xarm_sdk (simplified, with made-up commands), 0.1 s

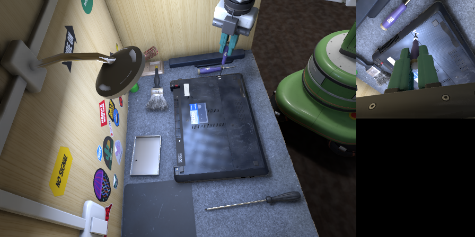R 645 -312 902, 7 -10 -99, -25 96 -12, 13. Camera 1089 -46 1353, -34 -42 -84, -65 75 -11
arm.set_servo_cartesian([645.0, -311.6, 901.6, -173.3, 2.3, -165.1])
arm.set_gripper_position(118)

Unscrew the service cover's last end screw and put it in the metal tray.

arm.set_servo_cartesian([645.5, -310.2, 902.2, -175.5, 5.6, -195.8])
arm.set_gripper_position(34)
